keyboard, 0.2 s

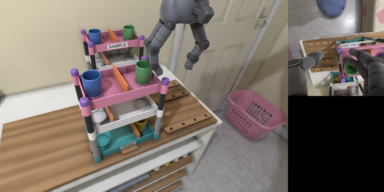R 92 231 400, -1 100 -3, -96 -2 -28, 69, tips 0 -47 177, 15 45 178, -15 45 178. Base. Camera 577, 4 66 75, 100 -6 0

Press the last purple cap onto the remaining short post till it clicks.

> d26 r5 w6
